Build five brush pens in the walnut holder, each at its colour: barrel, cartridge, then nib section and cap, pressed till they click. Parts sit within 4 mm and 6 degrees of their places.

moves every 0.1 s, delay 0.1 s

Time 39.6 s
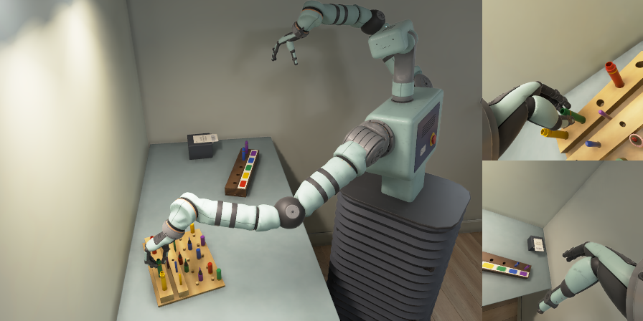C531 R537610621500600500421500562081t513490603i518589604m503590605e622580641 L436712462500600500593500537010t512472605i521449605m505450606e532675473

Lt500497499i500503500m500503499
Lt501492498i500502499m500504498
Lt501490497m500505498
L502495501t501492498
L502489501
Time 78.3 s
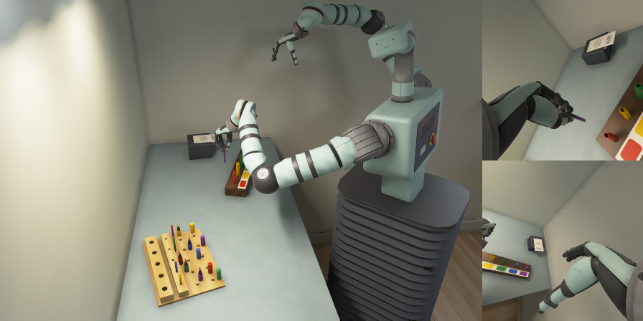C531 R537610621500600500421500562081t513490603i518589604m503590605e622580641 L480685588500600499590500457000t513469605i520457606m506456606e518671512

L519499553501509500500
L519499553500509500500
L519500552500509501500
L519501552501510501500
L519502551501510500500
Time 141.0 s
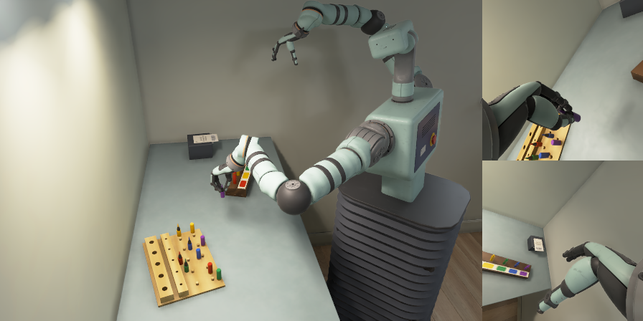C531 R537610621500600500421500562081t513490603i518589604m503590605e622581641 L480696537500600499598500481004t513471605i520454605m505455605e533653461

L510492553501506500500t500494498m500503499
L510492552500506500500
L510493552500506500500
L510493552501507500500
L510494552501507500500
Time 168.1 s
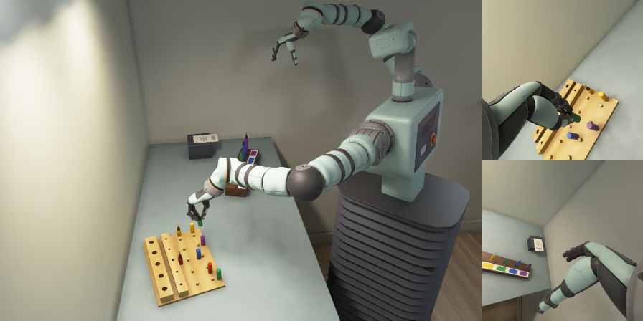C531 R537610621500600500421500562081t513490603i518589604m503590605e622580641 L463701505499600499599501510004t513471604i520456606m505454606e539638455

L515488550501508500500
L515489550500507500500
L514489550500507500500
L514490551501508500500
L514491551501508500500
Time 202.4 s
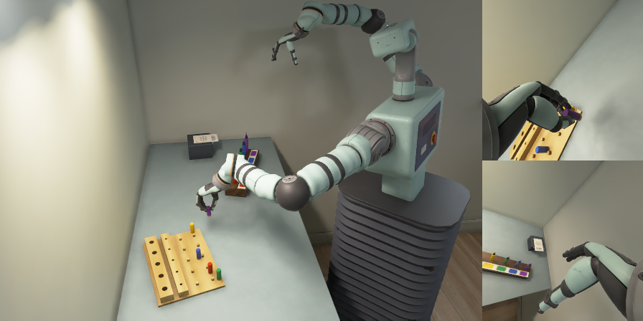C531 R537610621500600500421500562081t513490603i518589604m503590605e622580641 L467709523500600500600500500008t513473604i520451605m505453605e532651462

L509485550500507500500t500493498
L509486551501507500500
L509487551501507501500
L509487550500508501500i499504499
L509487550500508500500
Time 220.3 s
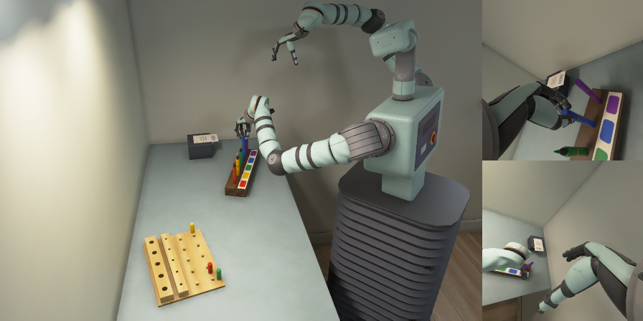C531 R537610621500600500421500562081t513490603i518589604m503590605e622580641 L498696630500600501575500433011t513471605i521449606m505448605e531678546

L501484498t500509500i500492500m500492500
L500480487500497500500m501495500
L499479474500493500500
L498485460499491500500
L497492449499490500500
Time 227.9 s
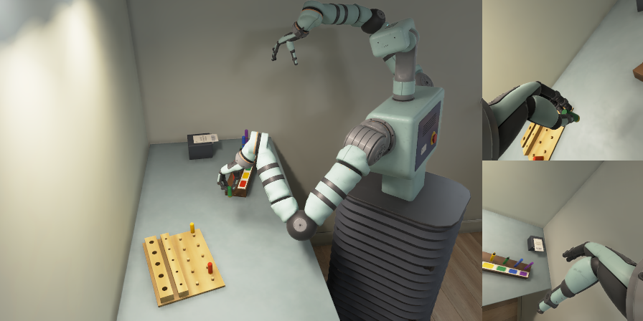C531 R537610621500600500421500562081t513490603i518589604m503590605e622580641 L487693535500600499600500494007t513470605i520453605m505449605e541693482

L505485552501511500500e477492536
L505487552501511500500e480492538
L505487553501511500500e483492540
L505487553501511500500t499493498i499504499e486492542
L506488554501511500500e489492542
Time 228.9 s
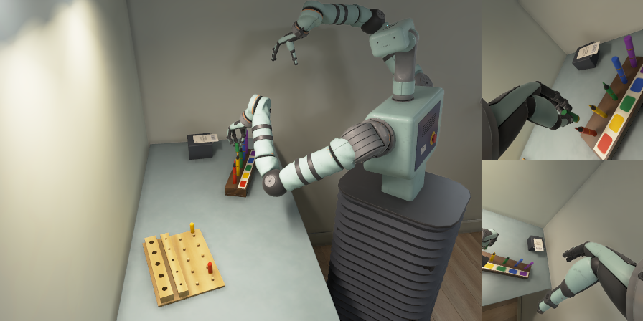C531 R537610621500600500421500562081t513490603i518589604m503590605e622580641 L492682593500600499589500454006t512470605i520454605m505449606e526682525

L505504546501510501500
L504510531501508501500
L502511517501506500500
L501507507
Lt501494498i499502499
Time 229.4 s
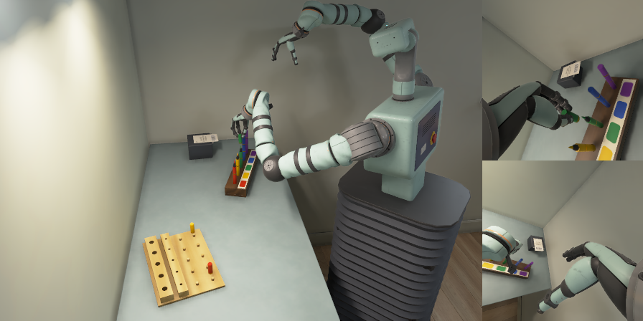C531 R538610621500600500421500562081t513490603i518589604m503590605e622580641 L495685614500600499580500440006t512470605i520454605m505449606e527678537

L501500500t501495499
hold
hold
hold
hold
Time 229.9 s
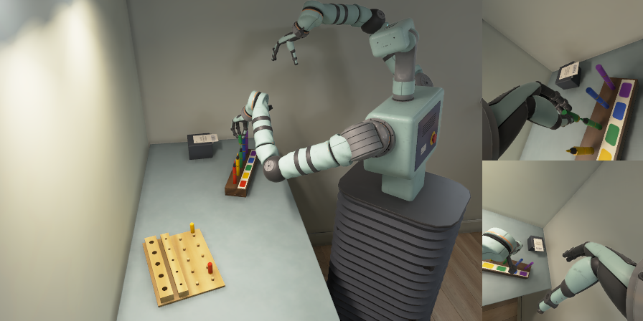C531 R537610621500600500421500562081t513490603i518589604m503590605e622580641 L495687615500600500580500440007t512471605i520454605m505449605e527679537

hold
hold
hold
L502499499
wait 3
L501502501
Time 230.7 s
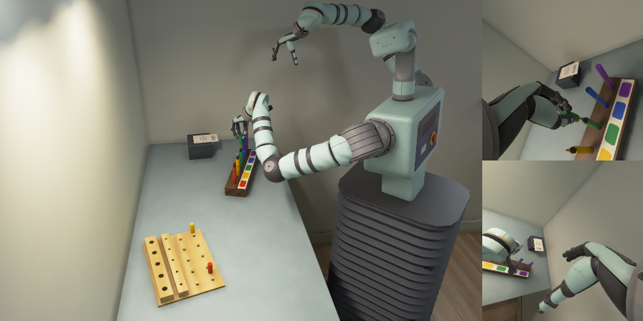C531 R537610621500600500421500562081t513490603i518589604m503590605e622580641 L495687614500600500580500440007t512471605i520454605m505449605e527679537

L502506501
L502511501
L502514500
L502514500
L502510500
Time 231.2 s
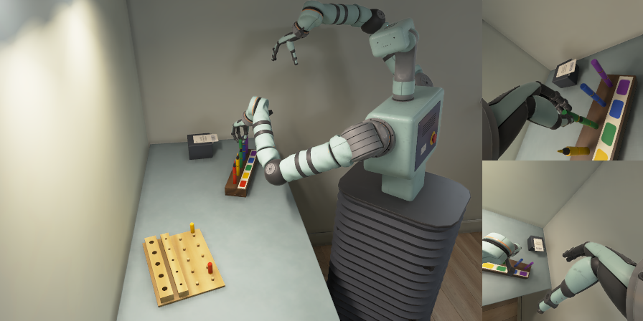C531 R537610621500600500421500562081t513490603i518589604m503590605e622580641 L495692615500600500580500440007t512471605i520454605m505449605e528681536

L502506500
L501503499
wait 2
Lt500496499i500501500m500502499
L501498500t500499500m500501500
L501497500t500501500i500499500m500499500
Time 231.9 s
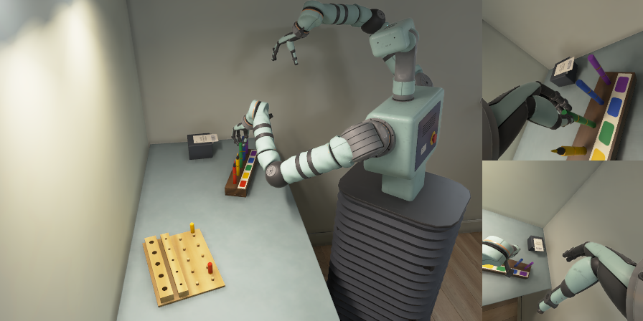C531 R538610621500600500421500562081t513490603i518589604m503590605e622580641 L495696615500600500580500440007t512471605i520454605m505449605e529683535

Lt500501500m500499500
L502497500t500502500i500498500m500498500
L502496500t500502500i500497500m500497500
L501490500t500506500i500492500m500494500
L500484498t501509500i500489500m500492500
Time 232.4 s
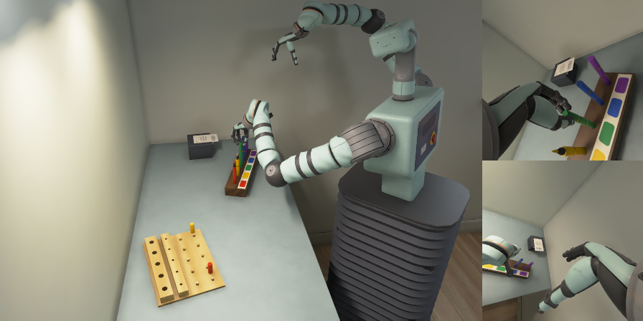C531 R537610621500600500421500562081t513490603i518589604m503590605e622580641 L495695615500600500580500440013t512474605i520451605m505446606e529683535

L497479488500497500500t501507499m500495500
L493478477500495500500m501499500
L487486463500493500500
L482495452500492500500
L480503448499492500500
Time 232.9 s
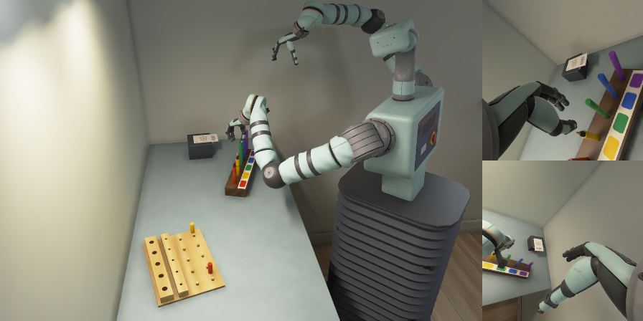C531 R538610621500600500421500562081t513490603i518589604m503590605e622580641 L490686603500600501585500447028t512481604i520441605m506441606e526681531

L480507448499492500500
L481510450500492500500
L482512451500492500500
L482513450499492500500
L482513450499492500500
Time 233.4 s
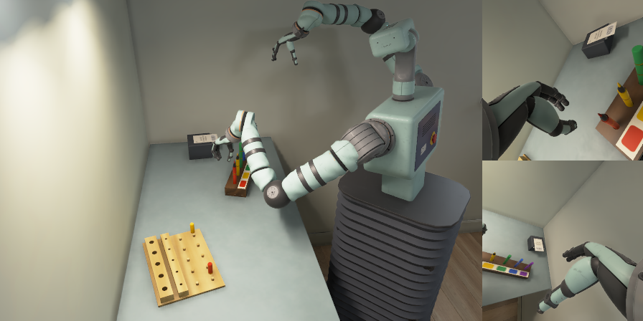C531 R537610621500600500421500562081t513490603i518589604m503590605e622580641 L478692575500600501592500460028t512481604i520441605m506441606e527685509

L482515451499491501500
L481516451499491501500
L482516452500492500500
L482517452500492500500
L482518452499492500500
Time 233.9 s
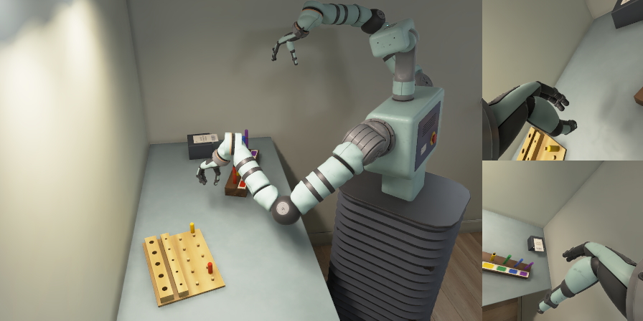C531 R537610621500600500421500562081t513490603i518589604m503590605e622580641 L466702548500600501597500475028t512481604i520441605m506441606e532687490

L483519453499492501500
L483520454500492501500
L483520455500492501500
L488519465499493500500
L493516477499495500500
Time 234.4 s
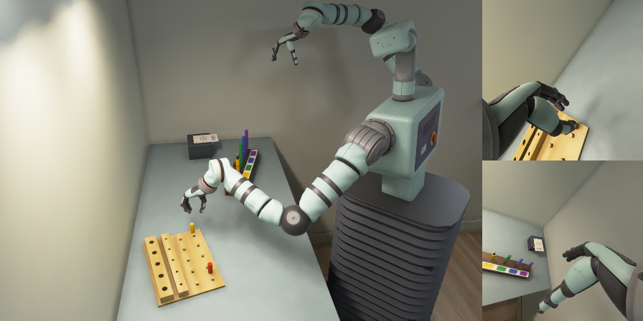C531 R537610621500600500421500562081t513490603i518589604m503590605e622580641 L455714523500600500599500490028t512481604i520440605m506441606e538687479

L496508488500497501500
L499502496
L501499499
L501499499
hold
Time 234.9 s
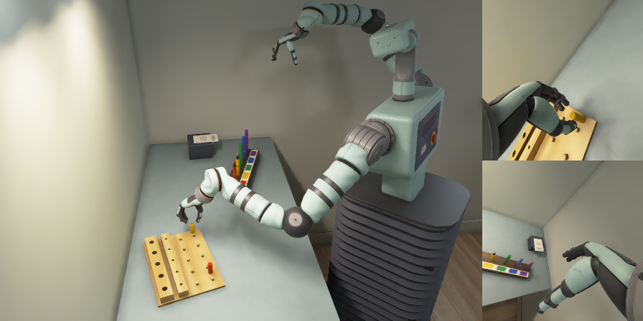C531 R537610621500600500421500562081t513490603i518589604m503590605e622580641 L453718518500600500600500494028t512481604i520440605m506441606e539687477

hold
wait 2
L502497501
L502497502
hold
hold
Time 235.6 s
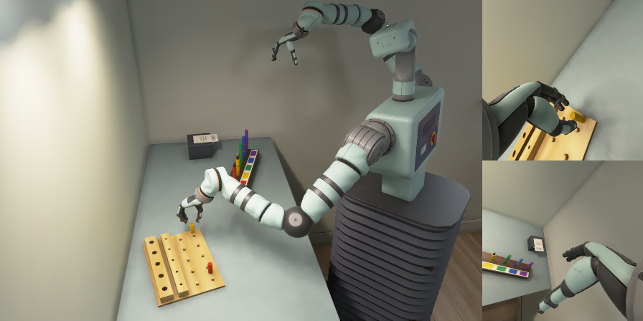C531 R537610621500600500421500562081t513490603i518589604m503590605e622580641 L453718518500600500600500494028t512481604i520440605m506441606e539687477

hold
L501505500t500495500i500505500m500506500
L502512500
L502511500i500505500m500506499
L501506500t500496500i500506500m500506499
L501502500i500505500m500506500
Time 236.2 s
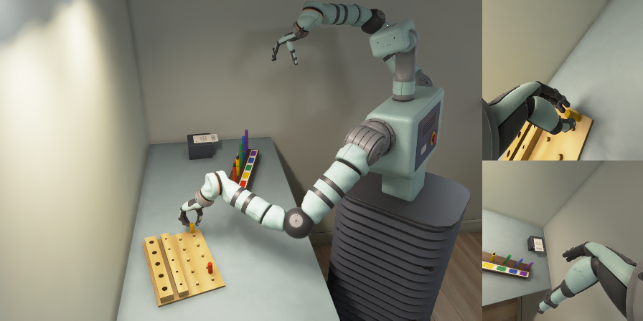C531 R537610621500600500421500562081t513490603i518589604m503590605e622580641 L453722518500600500600500494019t513477604i520445605m506447605e540689478

Lt500497500i500506500
Lt500496500i500506500m500505500
Lt500496500i500506500m500506500
Lt500499500m500501500
Lt500495498i499502498m499502498
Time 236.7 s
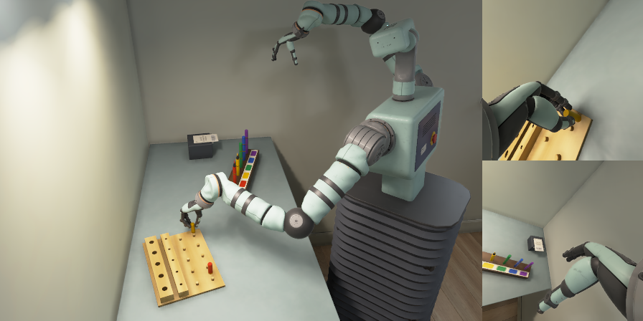C531 R537610621500600500421500562081t513490603i518589604m503590605e622580641 L453723518500600500600500494009t513474605i521453606m506453606e540689478

Lt501491497i499502498m499503497
L502497500
L502487500t501492498i499504499m500504499
L502476502i499505499
L505470510500502500500
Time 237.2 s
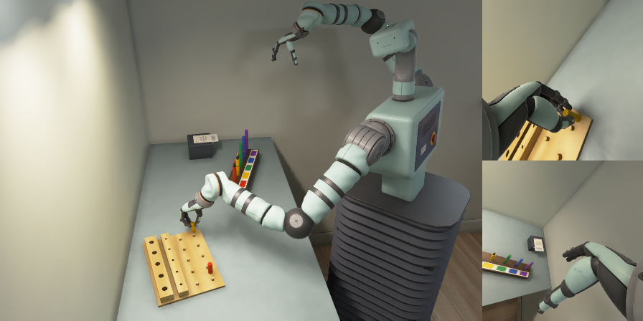C531 R537610621500600500421500562081t513490603i518589604m503590605e622580641 L453721518500600500600500494008t513473604i521453605m505453605e540688478

L510469519500505500500
L514469531500506500500
L518470539500507500500
L520472543500508500500
L521475545500508499500
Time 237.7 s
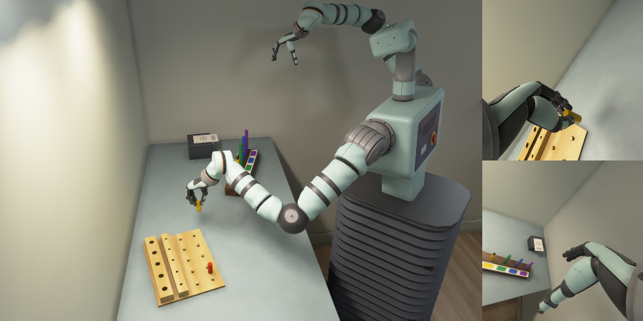C531 R537610621500600500421500562081t513490603i518589604m503590605e622580641 L459706531499600500599501485007t513473604i521453606m506454606e536686480

L522477546500508499500
L522478546500507500500
L521479546500507500500e488499530
L522480547500508500500
L522481547501508500500
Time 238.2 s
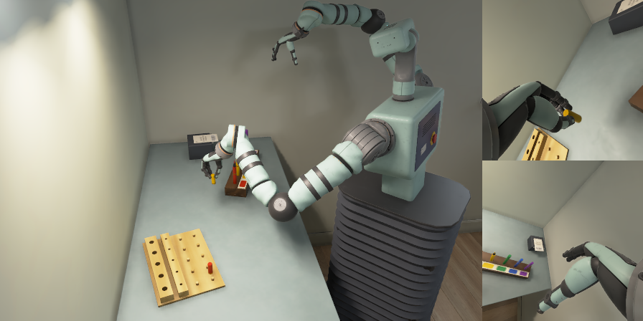C531 R537610621500600500421500562081t513490603i518589604m503590605e622580641 L471694555499600500596500471007t513473604i521453606m506454606e529684493

L522483547501508499500
L523484548500508499500
L523485548500508500500
L523488548501507500500
L522492547501507500500
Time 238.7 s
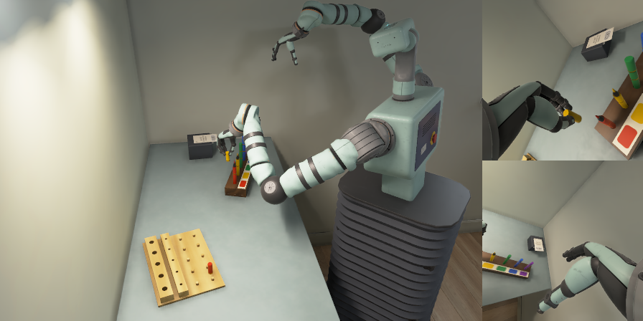C531 R537610621500600500421500562081t513490603i518589604m503590605e622580641 L483685581500600500590500457007t513473604i521453606m506454606e524681512

L518500536500506500500
L512506523500505500500
L507505512
L503501504501501500500
L502499501
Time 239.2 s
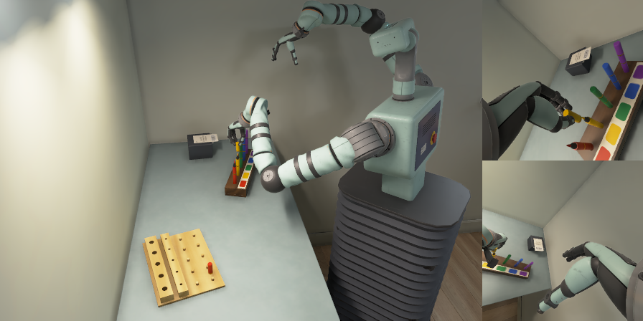C531 R537610621500600500421500562081t513490603i518589604m503590605e622580641 L491686598500600500586500449007t513473604i521453606m506454606e525681524

hold
hold
hold
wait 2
L501499499
hold
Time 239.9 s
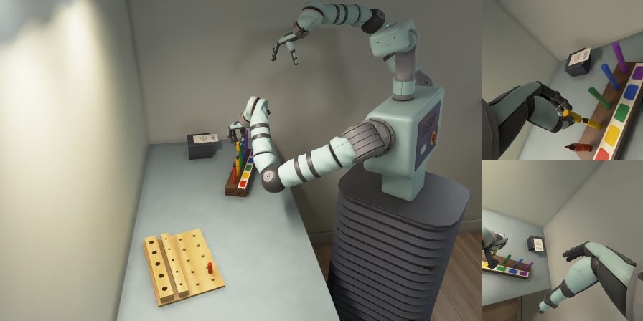C531 R537610621500600500421500562081t513490603i518589604m503590605e622580641 L492686599500600500586500448007t513473604i521453606m506454606e525681524

hold
hold
L500502501
L498506501
L499511501
L500515500
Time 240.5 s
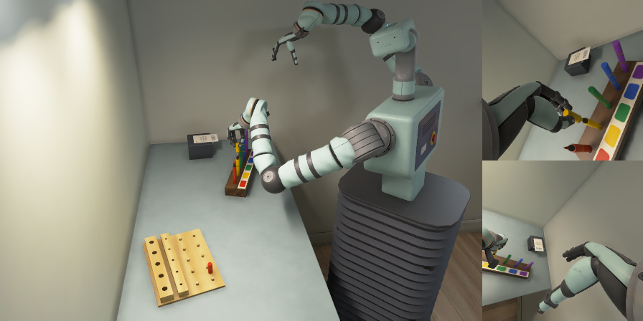C531 R537610621500600500421500562081t513490603i518589604m503590605e622580641 L491688599500600500586500448007t513473604i521453606m506454606e525681524

L502514499
L503510499
L503506500
L502502500
L501500500
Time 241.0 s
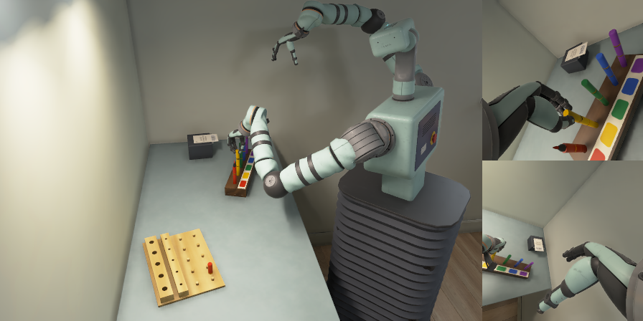C531 R537610621500600500421500562081t513490603i518589604m503590605e622580641 L491695599500600500586500448007t513473604i521453606m506454606e527684522

hold
hold
L502498500t501495499i499504499
Lt500498500i500501500m500501500
L501497500t500501500i500499500m500499500
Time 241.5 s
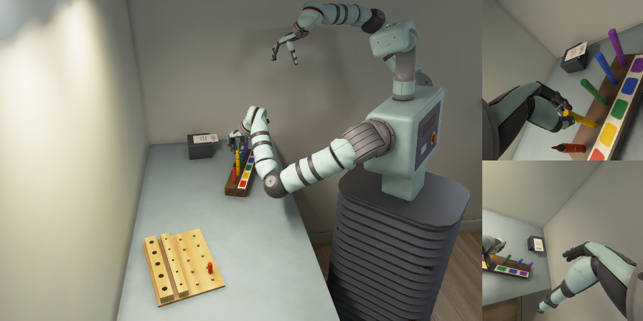C531 R537610621500600500421500562081t513490603i518589604m503590605e622580641 L491696599500600500586500448008t513474604i521454606m506454606e527685522

Li500498500m500498500
L501497500t500501500i500498500m500498500
L502496500t500502500i500497500m500497500
L502490500t500505500i500493500m500493500
L501485497t500508500i500489500m500489500
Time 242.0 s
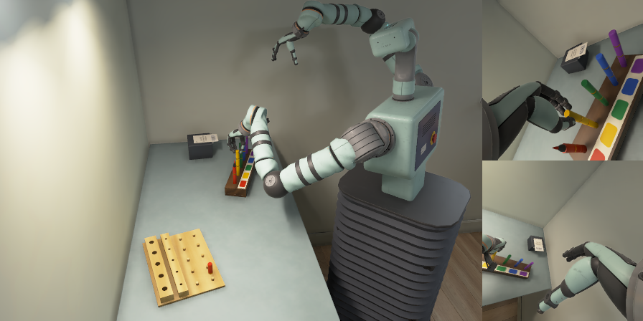C531 R537610621500600500421500562081t513490603i518589604m503590605e622580641 L491695599500600500586500448013t512476605i521450606m506450606e527684522

L499488484500497500500t500505500
L498493469500493500500t500501500
L497498456500491500500i499499499m500498499e505509472
L495503449500490500500
L495506447499490500500
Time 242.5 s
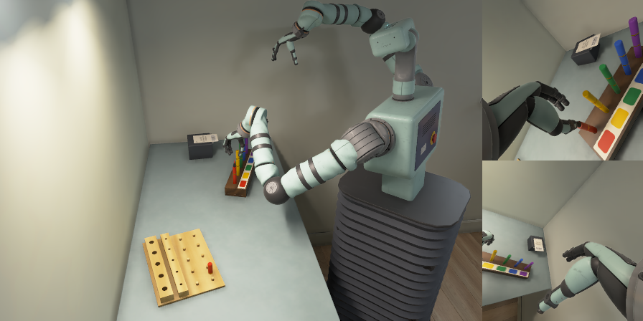C531 R537610621500600500421500562081t513490603i518589604m503590605e622580641 L489691584500600501591500458028t512481605i520441605m506440605e527685514

L495507447499489500500
L495507448500489500500
L496507448499489500500
L496508448499489500500
L495508448499489500500
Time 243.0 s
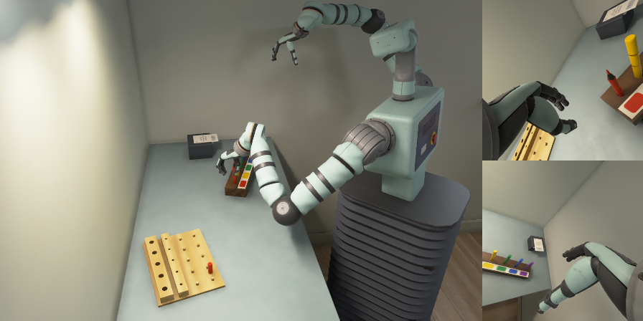C531 R537610621500600500421500562081t513490603i518589604m503590605e622580641 L485696555500600500597500477028t512481605i520441605m506440605e533688492

L495508448499489500500e520502468
L495509448499490500500e522503471
L495509448499490500500
L496509448500489500500
L496510449500489500500
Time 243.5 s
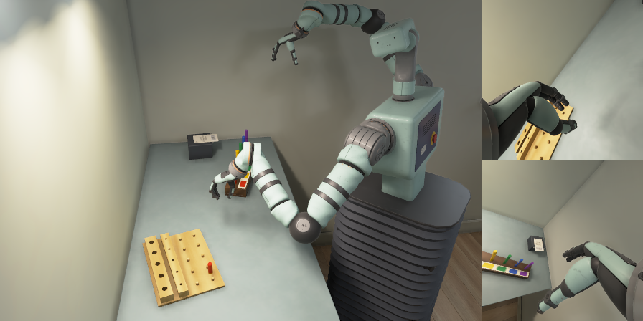C531 R537610621500600500421500562081t513490603i518589604m503590605e622580641 L481702526500600500600500496028t512481605i520441605m506440605e544689473

L496510449499489500500
L495510448499489500500
L495511449499489500500
L495511449499489501500
L496512449499490501500
